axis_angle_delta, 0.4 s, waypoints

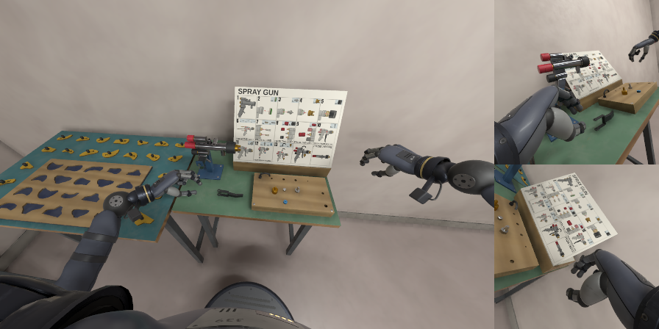R 546 -362 972, 41 1 -91, 72 61 33, 30, tips 15 24 125, 24 69 126, 6 69 125, -10 40 66, -22 39 60. L 443 237 896, 29 -68 -68, -73 30 -61, 22, tips 15 -29 124, 24 -65 125, 6 -66 125, -10 -40 66, -21 -39 59. Base. Camera 128 9 1393, 67 8 -74, 12 -99 0

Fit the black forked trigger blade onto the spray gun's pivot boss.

right position: 0.0 0.0 0.0; gripper: 3.0; thumb: 0.0 0.0 0.0; index: -0.1 0.1 0.0; middle: 0.0 0.0 0.0; ring: 0.0 0.0 0.0; little: 0.0 0.0 0.0
left position: -0.7 -5.2 -1.6; rotation: 0.50 0.52 0.69 17.5; thumb: 0.0 0.0 0.0; index: 0.0 0.1 0.0; middle: 0.0 0.1 0.0; ring: 0.0 0.0 0.0; little: 0.0 0.0 0.0
base: 0.0 0.0 0.0
